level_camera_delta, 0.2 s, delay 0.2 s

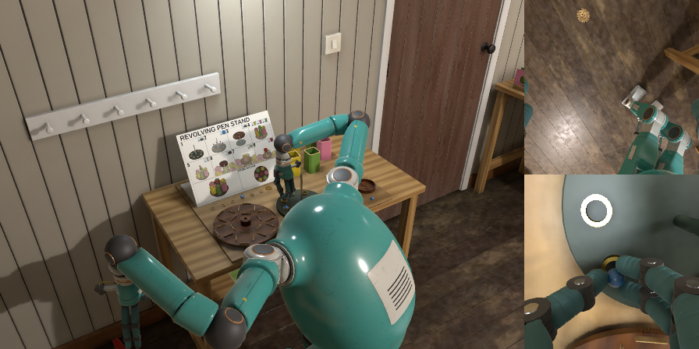R 47 1160 1618, 0 100 0, 63 0 -78, 6, tips 0 -11 146, 12 12 147, -12 12 147. L -350 989 852, 0 100 0, -3 0 100, 126, tips 0 75 145, 12 -74 147, -12 -74 147. Base. Camera 1998, -2 55 84, 100 3 0

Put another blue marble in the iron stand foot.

R499506500500500500494t500505498i500496498m500497499 L500500500
